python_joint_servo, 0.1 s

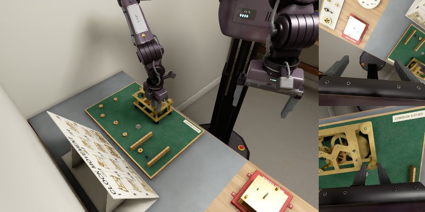R joints 80 66 -107 109 -66 -13 -20, 393 -305 126, 0 0 -100, 47 88 0, 26. L joints 125 11 -119 80 -75 37 154, 540 62 407, 0 0 -100, 0 -100 0, 110. Torso joints 907. Base. Camera 999 -26 811, -64 -28 -71, -38 92 -2
right.servo_j([1.398, 1.149, -1.876, 1.906, -1.152, -0.220, -0.357])
right.gripper.move(0.026)
left.servo_j([2.184, 0.196, -2.085, 1.389, -1.318, 0.654, 2.690])
left.gripper.move(0.110)
torso.move(0.907)
base.move(0.000, 0.000, 0.000)

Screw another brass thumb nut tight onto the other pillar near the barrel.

right.servo_j([1.400, 1.146, -1.875, 1.901, -1.156, -0.212, -0.389])
